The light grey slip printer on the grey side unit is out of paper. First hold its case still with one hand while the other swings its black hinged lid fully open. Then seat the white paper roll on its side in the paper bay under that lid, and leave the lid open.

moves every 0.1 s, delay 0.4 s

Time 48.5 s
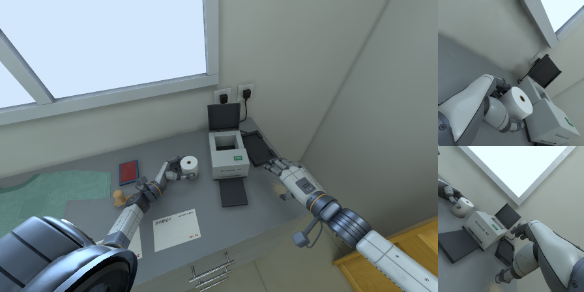C548 R543626325479581554457443570093t515493624i521601625m504601625r488601621l472601604e598587226 L471649354594516531531500405061t515493625i521418625m504417626r487417622l472411609e436612258

L506463505500500512500e458476500
L509464505499500514500
L512468504499501514500
L513473504499501513500
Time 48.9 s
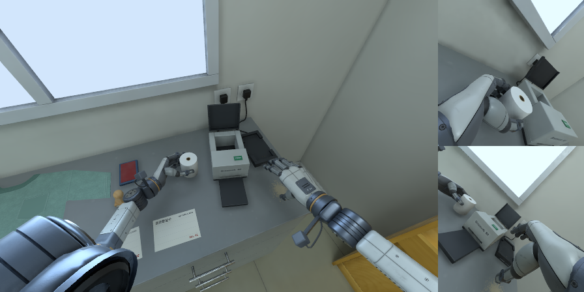C548 R543626325479581554457443570093t515493624i521601625m504601625r488601621l472601604e598587226 L471642354592523531531501405060t515493625i520418625m504417625r487418622l473411609e432610255

L514476504499501515500e467441549
L513481503499500518500e482448545
L513484502498500519500e494459538
L512486502498500519500
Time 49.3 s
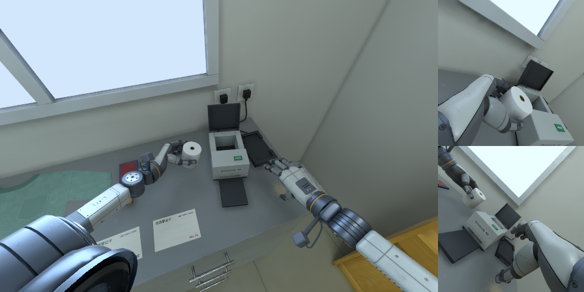C548 R543626325479581554457443570093t515493624i521601625m504601625r488601621l472601604e598587226 L474631356587540530530506405060t515493625i521418625m504417625r487418621l473411609e411595261

L512487502498500520500
L513488501498500519500
L515488502497501519500
L517490504497501519500
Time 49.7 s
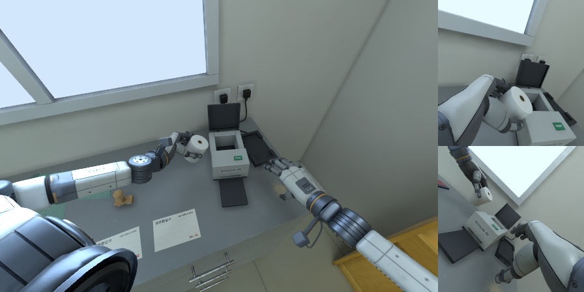C548 R543626325479581554457443570093t515493624i521601625m504601625r488601621l472601604e598587226 L479623357572563529528512405060t515493625i521418625m504417625r487418621l473411609e402573280

L521494508498501519500
L524498513498501518500
L528501518498500518500
L531504521499500519500
